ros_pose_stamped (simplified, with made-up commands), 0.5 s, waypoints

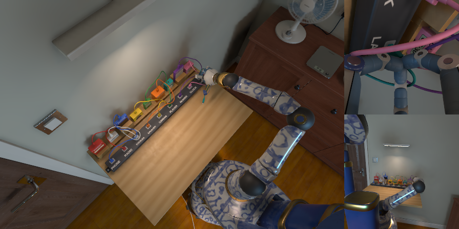R 607 -298 61, 74 -10 -67, 66 -7 75, 0, tips 0 -6 132, 7 3 135, -8 3 135. Base. Camera 276 297 1052, 26 -29 -92, -73 -68 0
pose: {position: {x: 0.6070, y: -0.2977, z: 0.0612}, orientation: {x: 0.683, y: 0.606, z: 0.267, w: 0.309}}
gripper: {position: 0.0000}
thumb: {thumb_x: 0.0000, thumb_y: -0.0059, thumb_z: 0.1319}
index: {index_x: 0.0072, index_y: 0.0035, index_z: 0.1350}
middle: {middle_x: -0.0080, middle_y: 0.0029, middle_z: 0.1352}
base: {forward: 0.0000, left: 0.0000, turn_left: 0.000}

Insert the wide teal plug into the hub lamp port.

pose: {position: {x: 0.6047, y: -0.2978, z: 0.0621}, orientation: {x: 0.682, y: 0.606, z: 0.267, w: 0.309}}
gripper: {position: 0.0382}
thumb: {thumb_x: 0.0000, thumb_y: -0.0293, thumb_z: 0.1339}
index: {index_x: 0.0255, index_y: 0.0147, index_z: 0.1326}
middle: {middle_x: -0.0253, middle_y: 0.0152, middle_z: 0.1329}
base: {forward: -0.0001, left: 0.0001, turn_left: 0.000}
